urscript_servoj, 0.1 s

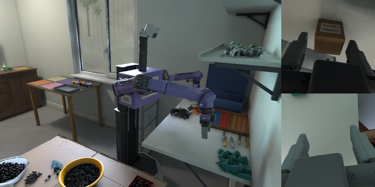R joints 114 20 59 72 -42 -84 57, 621 -112 143, 14 3 -99, 20 -98 0, 75. L joints 119 130 75 101 -53 -139 52, 183 654 66, -12 -7 -99, 45 -89 0, 71. Torso joints 692. Base. Camera 887 -968 651, -62 71 -33, 75 67 2
servoj([1.9873, 0.3563, 1.0370, 1.2653, -0.7294, -1.4658, 0.9863]) # right
rq_move(52) # right
servoj([2.0689, 2.2657, 1.3009, 1.7595, -0.9332, -2.4174, 0.9031]) # left
rq_move(64) # left
set_torso([0.692])
set_base([0.000, 0.000, 0.0000])

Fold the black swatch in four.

servoj([1.9869, 0.3556, 1.0370, 1.2643, -0.7292, -1.4660, 0.9861]) # right
servoj([1.9667, 2.2239, 1.4142, 1.7592, -0.8114, -2.4682, 0.9629]) # left
set_base([0.000, 0.000, -0.0004])
